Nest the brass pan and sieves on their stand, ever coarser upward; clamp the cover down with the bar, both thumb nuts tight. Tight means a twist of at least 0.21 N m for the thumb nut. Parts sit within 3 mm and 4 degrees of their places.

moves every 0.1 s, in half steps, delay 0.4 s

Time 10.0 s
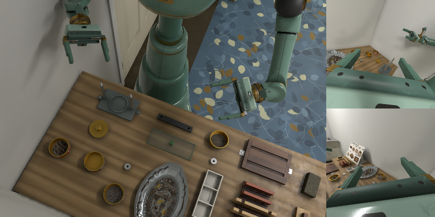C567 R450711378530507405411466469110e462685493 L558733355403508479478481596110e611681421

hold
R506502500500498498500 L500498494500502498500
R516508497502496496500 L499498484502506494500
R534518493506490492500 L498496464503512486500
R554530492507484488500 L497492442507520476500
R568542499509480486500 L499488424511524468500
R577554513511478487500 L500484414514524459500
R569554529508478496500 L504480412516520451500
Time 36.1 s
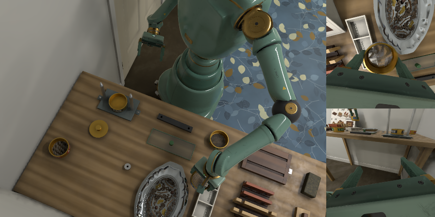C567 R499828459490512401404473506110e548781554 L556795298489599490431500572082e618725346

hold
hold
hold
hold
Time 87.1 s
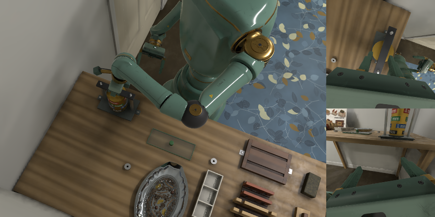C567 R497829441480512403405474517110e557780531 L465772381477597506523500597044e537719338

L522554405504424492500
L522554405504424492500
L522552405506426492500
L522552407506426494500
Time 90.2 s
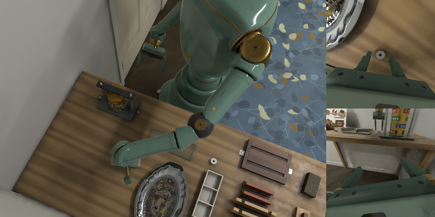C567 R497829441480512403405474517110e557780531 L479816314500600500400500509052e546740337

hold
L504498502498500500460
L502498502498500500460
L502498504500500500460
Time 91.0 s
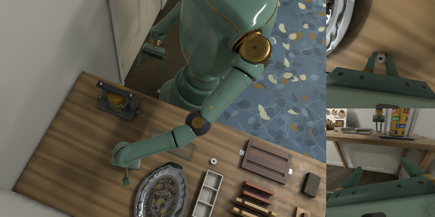C567 R497829441480512403405474517110e557780531 L479821314500600500401500515026e544742339

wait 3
L506498504
hold
hold
L504498502
hold
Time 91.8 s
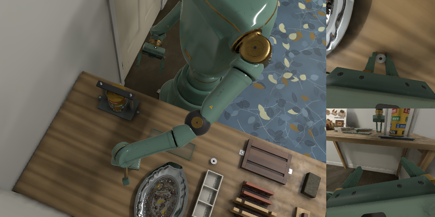C567 R497829441480512403405474517110e557780531 L479821314500600500401500515026e544742339

L504496502
L504488504
L502476506
L499456516
L493440528500496500500
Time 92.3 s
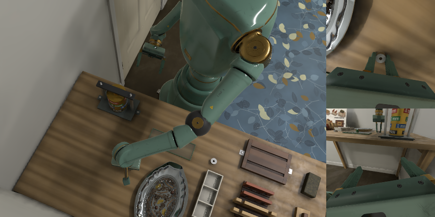C567 R497829441480512403405474517110e557780531 L480821314500600500401500515026e544742339

L486434551500494500500
L477436573502492500500
L472442585502490500500
L470448591500488500500
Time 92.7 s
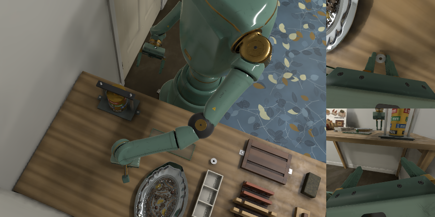C567 R497829441480512403405474516110e557780531 L479814316500600500401500515026e546740336

L468450593500488500500
L468450591500488500500e459490532
L468450591502490500500
L470452591502490500500
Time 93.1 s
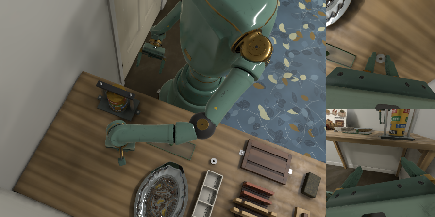C567 R497829441480512403405474517110e557780531 L473801331500600500400500508026e546734334

L468452591500488500500
L468450591500488500500
L470450591500488500500
L470452587500490500500
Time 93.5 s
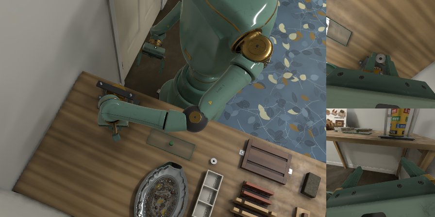C567 R497829441480512403405474517110e557780531 L466791350500600500400500499026e539731339

L473458577500492500500
L479464565500492500500
L486474547500494500500
L493484528
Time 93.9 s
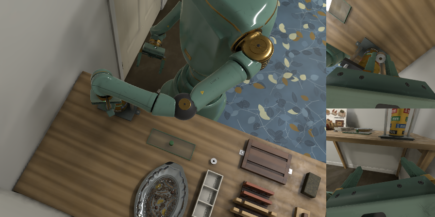C567 R497829441480512403405474517110e557780531 L458781369500600500400500490026e530726348

L499492514502498502500
hold
hold
hold
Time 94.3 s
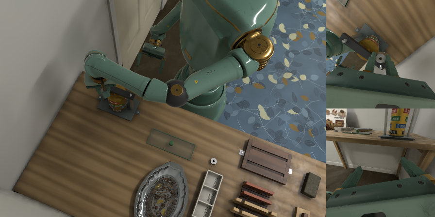C567 R497829441480512403405474517110e557780531 L454774381500600500401500485026e523722357

hold
L502500500
hold
L502500500
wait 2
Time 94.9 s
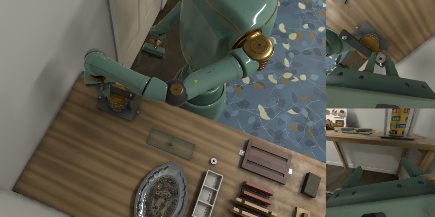C567 R497829441480512403405474517110e557780531 L453774382500600500401500485026e522721358

L498500510
L495500518
L491498532
L488498543
L488506543
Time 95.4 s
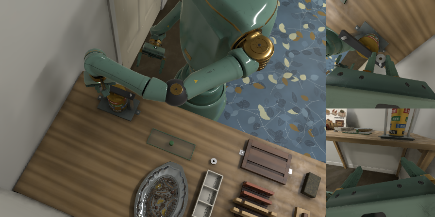C567 R497829441480512403405474517110e557780531 L453774382500600500401500485026e522721358

L490512534
L495518520
L500520508
L504518502
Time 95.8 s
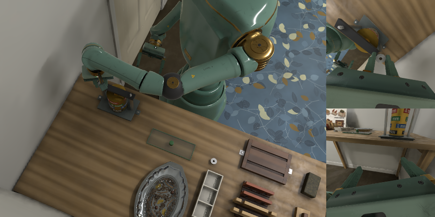C567 R497829441480512403405474517110e557780531 L450774389500600500401500485026e520721364

L504516500
L502508500
hold
hold
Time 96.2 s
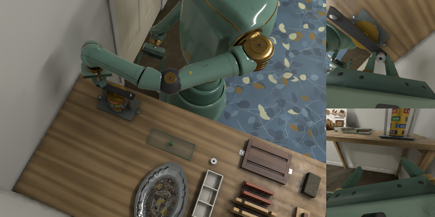C567 R498829441480512403405474516110e557780531 L449778392500600500401500485026e518722369

L502500500
hold
hold
hold
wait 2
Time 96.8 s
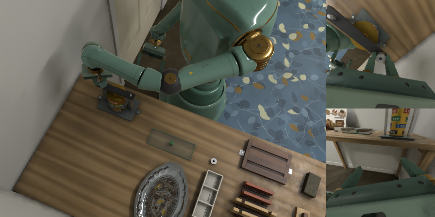C567 R497829441480512403405474517110e557780531 L449779392500600500401500485026e518723369

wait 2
L502500500500508500504
L502502500498546500500
L502504502498586500500
L502506502498606500500
L502506500498610500500
L502506500500610500500
L502506500500610502500
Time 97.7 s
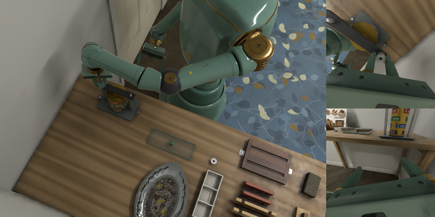C567 R497829441480512403405474517110e557780531 L449779392500600500400500498026e518723369

L502506500498612502500
L502506502498612500500
L502506502498612500500
L502506502500612500500
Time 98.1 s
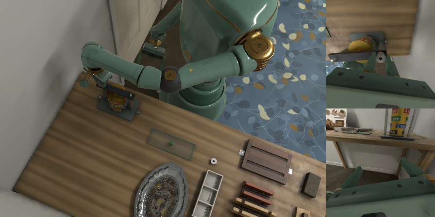C567 R498829441480512403405474517110e557780531 L449779392500600500428500569026e518720369

L502506502500610500500
L502506502498612502500e498504504
L502506502498612502500
L502506502500612500500
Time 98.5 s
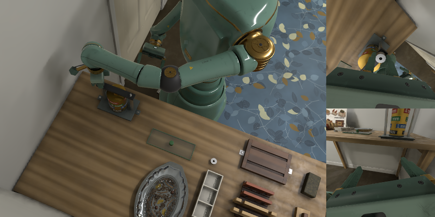C567 R498829441480512403405474517110e557780531 L449779392500600500501500600026e518717369

L502506502500612500500
L502506502500612500500
L502506502498610500500
L502506502498610502500
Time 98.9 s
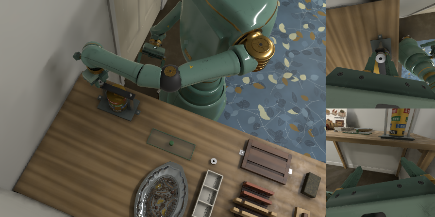C567 R497829441480512403405474517110e557780531 L449779392500600500573500568026e518716368

L502506502500612500500
L502506502500612500500
L502506502498612502500
L502506502498604500500
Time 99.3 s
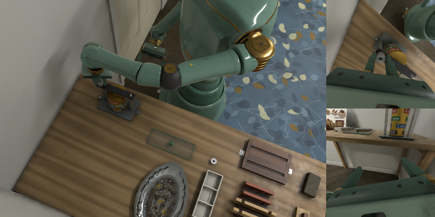C567 R498829441480512403405474517110e557780531 L449779392500600500600500494026e517714369

L502506502500566500500
hold
hold
L502506502500502500500
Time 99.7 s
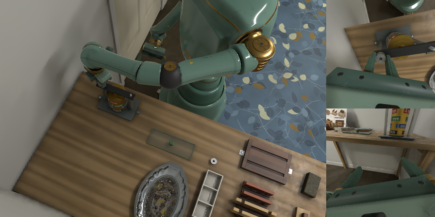C567 R498829441480512403405474517110e557780531 L449779392500600500564500424026e517712369

hold
hold
L502504502500500500515
L502502502500500500511
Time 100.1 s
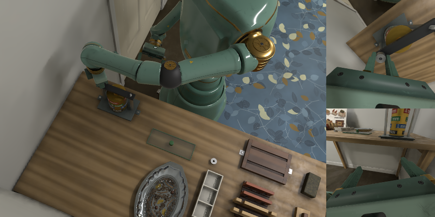C567 R498829441480512403405474517110e557780531 L449779392500600500540500408026e517712369

L504498502
hold
hold
hold
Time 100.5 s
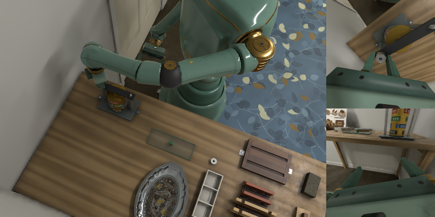C567 R497829441480512403405474517110e557780531 L449779392500600500539500408041e517712369

hold
hold
L504500500500454500500
L504500500500410500500
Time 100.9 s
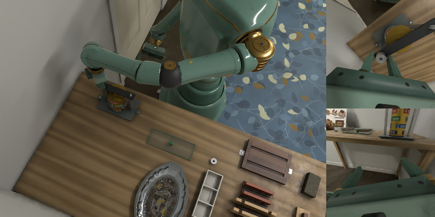C567 R497829441480512403405474517110e557780531 L449779392500600500539500408037e517712369

L502500500500390500500e498516506
L502498500500390500500
L504498502500390500500
L504498502500390502500
L504500502502390502500
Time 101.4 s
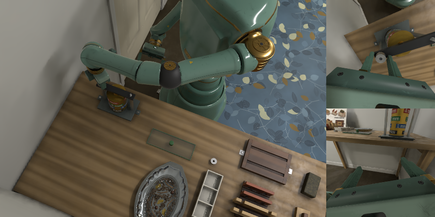C567 R497829441480512403405474517110e557780531 L449779392500600500566500425037e517712369

L504500500502390500500
L504500500500390500500
L504500502500388500500
L504498502500388500500e502518504
